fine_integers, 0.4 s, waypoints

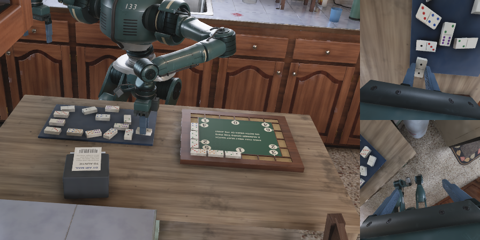R 364 -203 1063, 0 0 -100, 0 -100 0, 110. L 473 355 900, 0 0 -100, -94 -34 0, 24. Base. Camera 1523 1001 1647, -78 -38 -50, -48 88 7
36398,-20300,106250,-31404,-1,6,11000,47297,35467,89988,25689,-18057,-67,2386,0,0,0

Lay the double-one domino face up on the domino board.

36394,-20272,106243,-31408,-2,0,11000,32479,40765,91724,26067,-16866,-105,1486,2,1,1
